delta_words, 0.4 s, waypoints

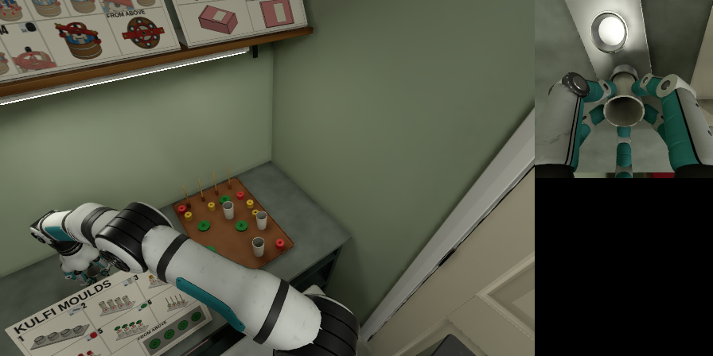R -570 813 404, -2 100 0, -36 0 -93, 40, tips 0 -28 146, 27 -9 147, 17 23 147, -16 23 147, -27 -8 146. Base. Camera 912, 0 69 73, 100 0 0

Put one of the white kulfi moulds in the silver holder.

R right 1 down 21 tipaway 0 close 15t500501500i499501500m499499500r501499500l501501500 B500500500
